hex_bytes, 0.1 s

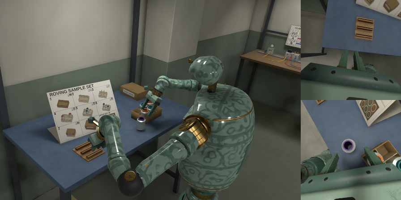R 46 807 1492, -43 87 -23, -49 -1 87, 80. L -190 769 1021, -34 87 36, 72 0 70, 18. Base. Camera 937, 4 44 90, 100 -9 0

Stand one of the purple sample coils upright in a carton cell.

7FB7FA8087FB7F27E5465800800800800800800D65800800800
